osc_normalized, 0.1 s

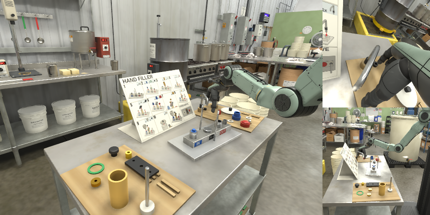R 716 -269 68, 9 8 -99, 80 -59 2, 72, tips 20 -6 149, 20 118 150, 8 53 89, -13 48 80. Base. Camera 121 613 437, 71 -60 -36, -64 -77 3

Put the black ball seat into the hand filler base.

[0.029, -0.018, -0.034, 0.000, 0.000, 0.000, -0.25, 0.000, 0.000, 0.000, 0.000, 0.000, 0.000, 0.000, 0.000, 0.000, 0.000, 0.000, 0.000, 0.000, 0.000, 0.000]
